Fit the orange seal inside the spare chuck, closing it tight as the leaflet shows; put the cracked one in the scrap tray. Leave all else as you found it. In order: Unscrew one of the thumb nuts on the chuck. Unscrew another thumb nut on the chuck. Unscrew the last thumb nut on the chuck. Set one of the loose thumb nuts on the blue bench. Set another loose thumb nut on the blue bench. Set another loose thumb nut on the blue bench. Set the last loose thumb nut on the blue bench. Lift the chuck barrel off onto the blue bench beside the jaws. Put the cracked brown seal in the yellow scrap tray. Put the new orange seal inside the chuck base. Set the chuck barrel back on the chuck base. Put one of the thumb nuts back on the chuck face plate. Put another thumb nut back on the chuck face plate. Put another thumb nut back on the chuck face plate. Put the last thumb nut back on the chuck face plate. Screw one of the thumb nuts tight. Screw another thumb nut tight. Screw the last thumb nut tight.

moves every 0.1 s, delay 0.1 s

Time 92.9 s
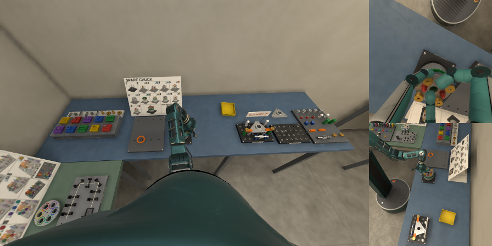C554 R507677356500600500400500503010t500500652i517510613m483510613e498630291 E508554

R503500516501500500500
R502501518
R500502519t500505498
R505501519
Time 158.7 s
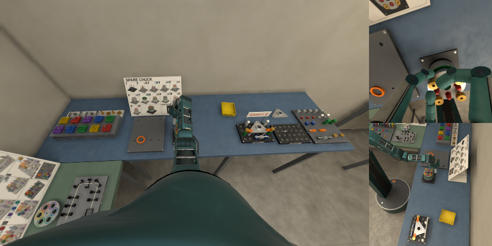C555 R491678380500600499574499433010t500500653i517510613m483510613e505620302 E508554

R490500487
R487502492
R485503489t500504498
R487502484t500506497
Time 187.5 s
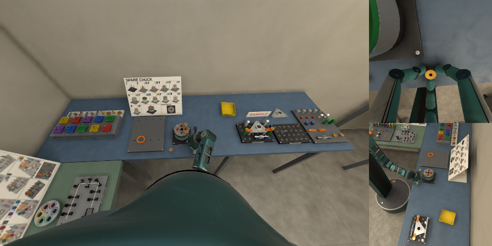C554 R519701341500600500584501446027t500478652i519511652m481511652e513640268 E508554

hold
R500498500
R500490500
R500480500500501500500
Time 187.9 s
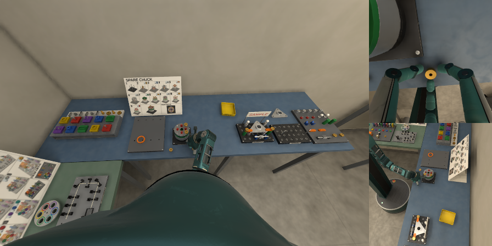C554 R519701341500600500584501446035t500474652i522513653m478513653e513640268 E508554

R501467500500504500500
R500458500499507500500
R499453501499509500500
R496452505500508500500
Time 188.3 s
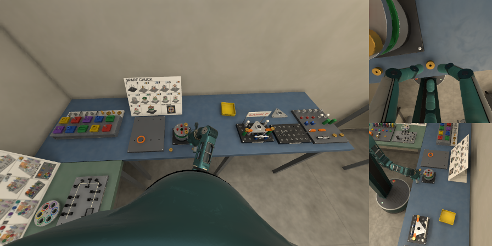C554 R519688340500600500581500441035t500474652i523513653m478513653e513641268 E508554

R490459516500505500500
R483469527499503500500
R476484536499502500500
R474498537
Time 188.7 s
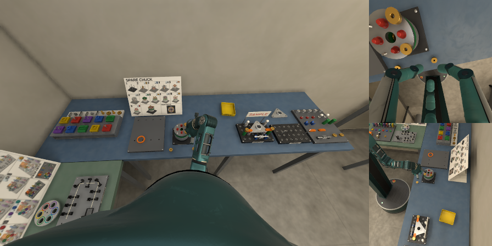C554 R515671347500600500575500434035t500474652i523513653m478513653e513638276 E508554

R479509529500501500500
R487515519
R495517508501501500500
R499515502
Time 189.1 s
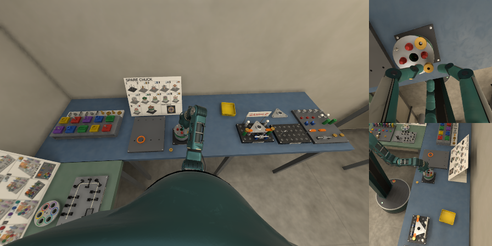C554 R506673359500600499574499433035t500474652i523513653m478513653e511633285 E508554

hold
hold
hold
Rt500501500i499499500m501499500
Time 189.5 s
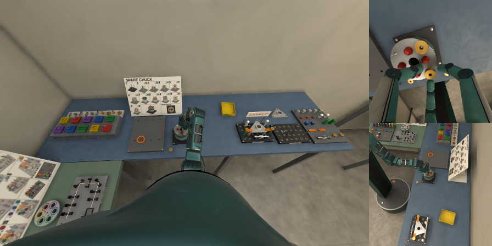C554 R506677360500600500574500433035t500474652i523513653m478513653e510634285 E508554

Rt500505500i495497500m504497500
hold
Rt500505500i495497500m505497500
Rt500505500i495497500m505497500
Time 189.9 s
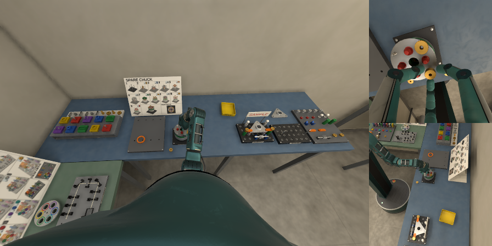C554 R506677360500600500574500433028t500478652i519511653m481511653e510634284 E508554

Rt500505500i495497500m505497500
Rt500501500i497498500m501500500
R500496499t500504498i494496497m506496497
R501490499t500509496i488493493m513493493
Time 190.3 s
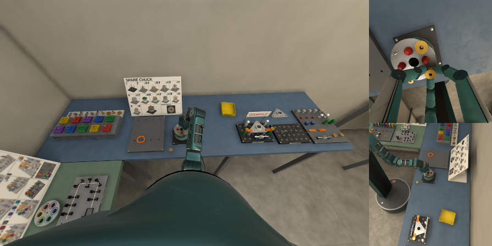C554 R506677360500600500574500433021t500481653i516509654m483510654e511634284 E508554

R506485498500501500500t500511495i486492492m514492492
R515483495500504500500t500509495i488493493m512493493
R527486491500507500500t500509496i489494494m511493494
R539493487500510500500
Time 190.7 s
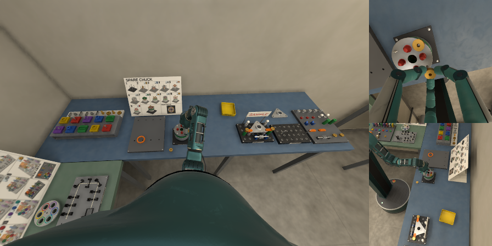C554 R509671359500600500572500431019t500482652i515509653m484509652e512634284 E508554

R542507486500511500500
R539521487500510500500
R526534491500507500500i488493493m512493494
R512544496t500510496
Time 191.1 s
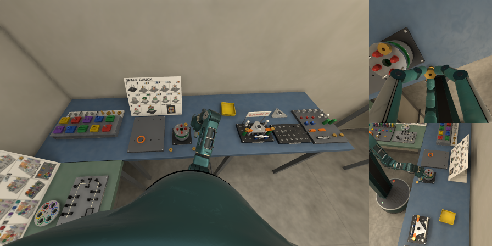C554 R525673354500600500561500421019t500482652i515509653m484509652e517636279 E508554

R503546499t500511495i486492492m514492492
R500543500t500513494i484491491m516491491
R499534500
R500524500
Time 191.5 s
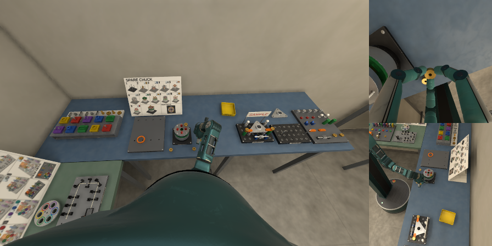C554 R529692352500600500559500419019t500482652i515509652m485509652e517637276 E508554

R500516500
R500512500
R500507500
R500503500
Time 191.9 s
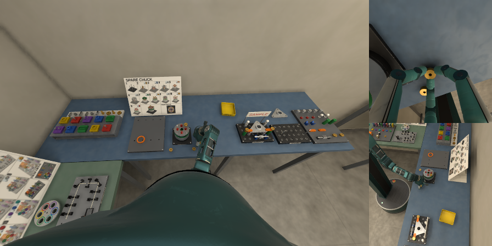C554 R529701352500600500559500419019t500482652i515509652m485509652e517637276 E508554

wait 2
Rt500508497i490494495m510494495
Rt500502499i497498499m502498499
Rt500499500i501500500m499500500
Rt500499500i501501500m499501500
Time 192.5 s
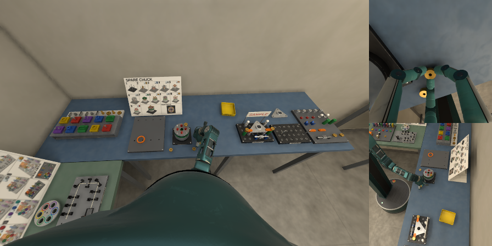C554 R529701352500600500559500419021t500481652i516509653m484509652e517637276 E508554

Rt500498500i501501500m499501500
Rt500498500i502501500m498501500
Rt500494500i506504500m495503500
Ri507504500m495503500
Ri507504500
Ri503502500
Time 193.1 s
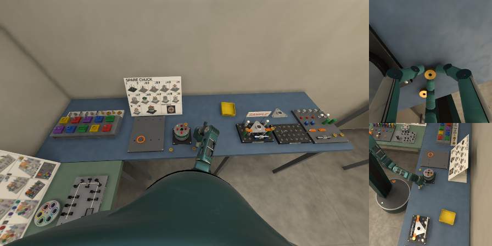C554 R529702352500600500559500419032t500475653i521512653m479512652e517637276 E508554

R500497500i501500500
R500490500i499499500
R500480500500502500500
R500468500500506500500
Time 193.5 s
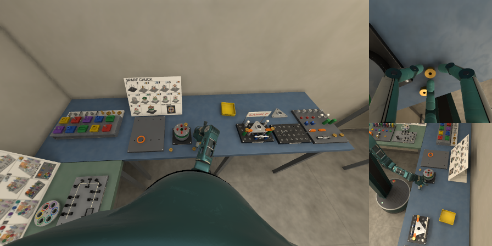C554 R529700352500600500559500419036t500474653i524514653m478513652e517637276 E508554

R500459500499510500500
R499454500499512500500
R496453504500512500500
R488459512500510500500
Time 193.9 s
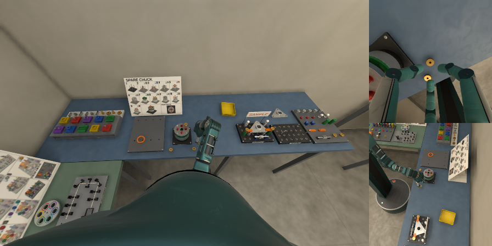C554 R529683352500600500548500412036t500474653i523513652m478513652e516638275 E508554

R479468521499507500500
R471481529499505500500
R466494534500504500500
R464500535500504500500
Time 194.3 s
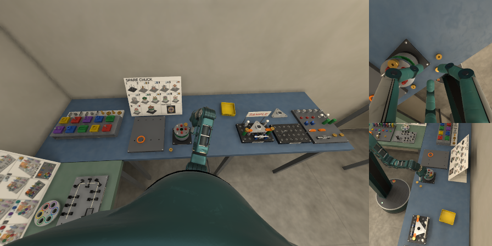C554 R520669360500600500537500407036t500474653i523513652m478513652e514634283 E508554

R467503532501504500500
R475510524501503500500
R485516514501503500500
R494516506
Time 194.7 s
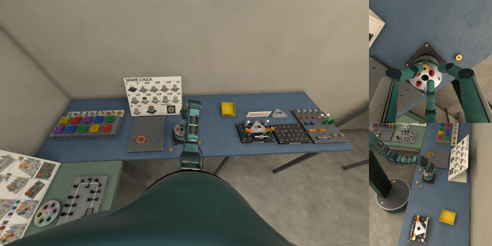C554 R507671373500600499532499405036t500474653i523513652m478513652e508628293 E508554

R499514501
R500508500
hold
R500500500
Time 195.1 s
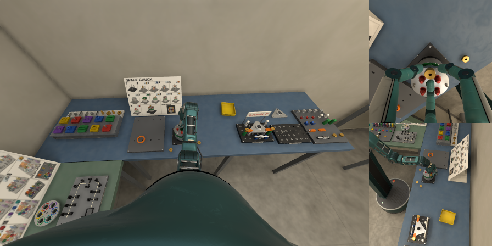C554 R505677375500600500530500405036t500474653i523513652m478513652e507628293 E508554

hold
Rt500504500i497498500m503498500
Rt500505500i496497500m504498500
Rt500505500i496497500m504498500
Rt500505500i496497500m504497500
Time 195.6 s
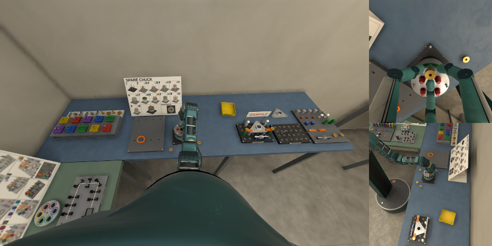C554 R505677375500600500530500405031t500477653i521512653m480512652e507629293 E508554

Rt500505500i496497500m504497500
Rt500505500i495497500m504497500
R500498500t500500499i495497500m501500500
R500492500t500504498i496498498m505497498
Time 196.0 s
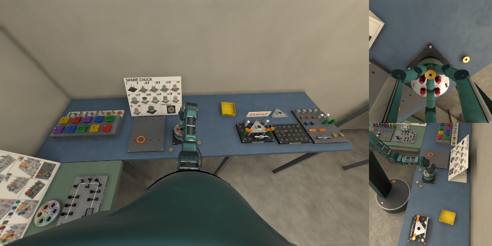C554 R505677375500600500530500405022t500481653i516509653m483510653e507629293 E508554

R503486499t500509496i490494494m511494494
R512483498500502500500t500511496i489494493m513492493
R524484495500505500500
R538490492499509500500
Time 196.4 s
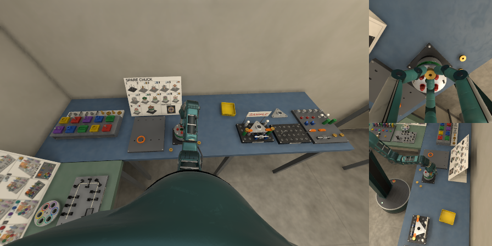C554 R507672375500600500529500404019t500482652i515509652m484509652e508628293 E508554

R546499490499511500500
R547511491500510500500
R539523493500508500500
R523537496500505500500
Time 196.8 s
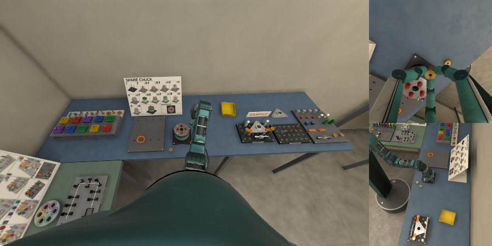C554 R525671371500600500516500401019t500482653i515509652m484509652e515629291 E508554

R509546498500503500500t500511495i488493494m513492493
R502548499t500512494i487492493m515491492
R500542500t500513494i485491492m516490491
R500531500m517490491
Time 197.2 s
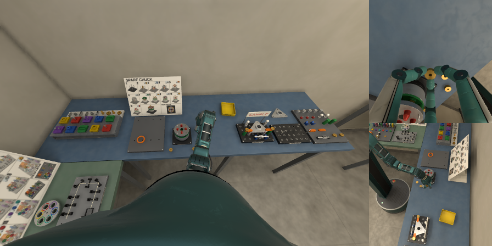C554 R532689370499600499510499401019t500482652i515509652m484509652e517630289 E508554

R500521500t500513494
R499515500
R499511500t500511495i488493494m513492493
R499505500t500509496i490494495m511493494
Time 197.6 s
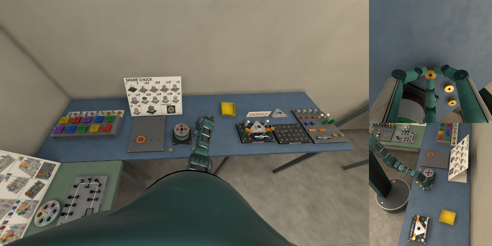C554 R532700370499600500510500401019t500483652i515509652m484509652e517629290 E508554

Rm511492494
Rm511492494
Rm512492494
Rt500506497i493496496m508495496
Rt500501499i498499499m502499499
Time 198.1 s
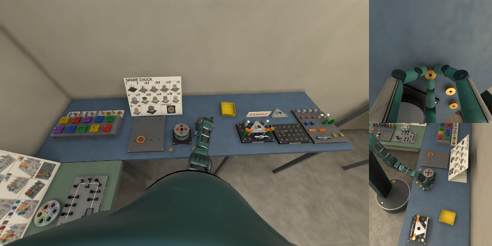C554 R531702370499600500510500401019t500482652i515509652m484509652e517629290 E508554

Rt500499500i501500500m499500500
Rt500499500i501501500m499501500
Rt500498500i502501500m499501500
Rt500498500i502501500m498501500
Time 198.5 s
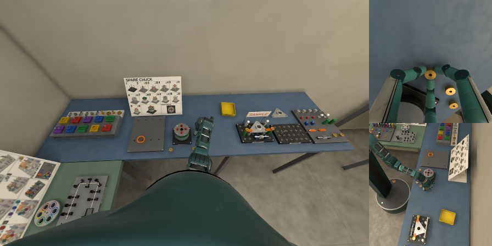C554 R531701370500600500510500401023t500480653i517510652m482510653e517629290 E508554

Rt500494500i505503500m495503500
Ri505503500
hold
hold
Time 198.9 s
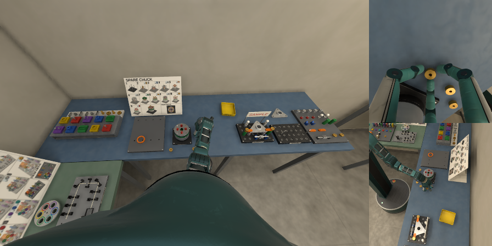C554 R531701370499600500510500401034t500475653i521512652m478513653e517629290 E508554

R500498500
R500490500
R500480500
R500467500
